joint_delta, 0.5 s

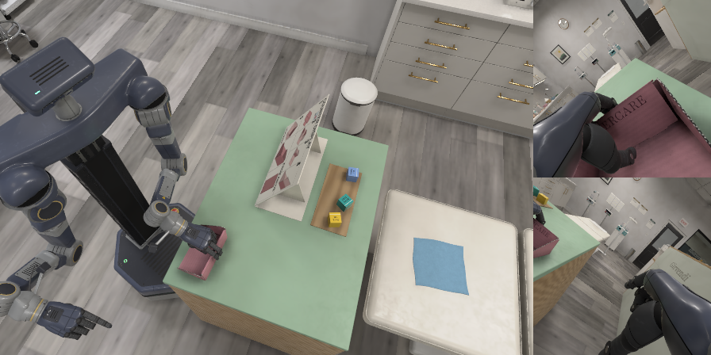R joints 94 18 -34 120 73 -99 -45, 364 -355 147, 39 16 -91, 84 35 42, 72, tips 15 -12 123, 15 106 124, 6 43 74, -10 40 66, -22 39 59. L joints -39 8 -12 103 -52 -81 60, 454 18 34, 38 10 -92, -89 -24 -39, 40, tips 15 -20 124, 24 -77 126, 7 -74 125, -9 -38 62, -22 -39 59. Torso joints 576. Base. Camera 835 -185 1209, -30 42 -86, 79 61 2

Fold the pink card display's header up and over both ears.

R500500500500499500500500t501500500i500501500m500500500r500500500l500500500 L502497502496509506502497t501500500i500504500m500501500r499498504l501500500 B500500500
